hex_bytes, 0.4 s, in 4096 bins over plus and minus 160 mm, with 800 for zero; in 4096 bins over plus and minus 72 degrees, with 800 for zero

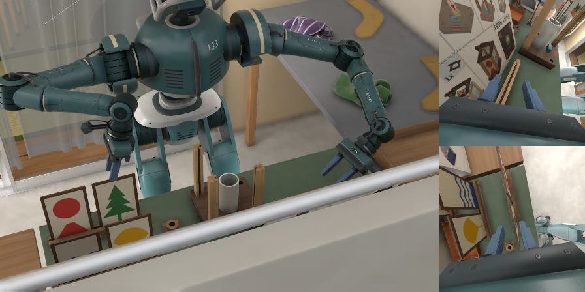R -294 1152 1201, -24 96 -13, -36 3 93, 32. L 334 1276 1300, -72 56 -41, -55 -10 83, 46. Base. Camera 1378, 0 66 75, 100 0 0

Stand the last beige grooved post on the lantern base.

800800800800800800B5160F7A081E740854914943800800800
